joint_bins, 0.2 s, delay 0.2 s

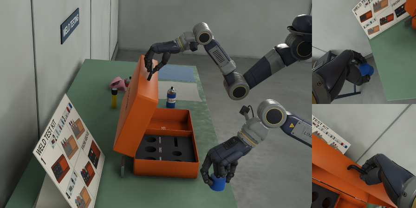R joints 0 54 -14 85 -2 -80 14, 674 -122 343, 37 0 -93, 93 1 37, 1, tips 15 39 124, 22 55 125, 4 54 125, -12 58 121, -26 54 109. L joints 83 59 -72 105 49 -78 20, 475 404 212, 0 0 -100, -98 -18 0, 37, tips 14 -21 124, 24 -72 125, 6 -72 126, -10 -43 56, -22 -42 51. Torso joints 636. Base. Camera 696 1342 837, -3 -92 -40, -100 0 7

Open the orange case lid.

126 142 130 101 131 137 126 0 128 128 128 128 128 128 128 128 128 128 128 128 128 128 128 128 128 128 128 128 128 128 58 128 128 128 128 128 128 128 128 128 128 128 128 128 128 128 128 128 128 128
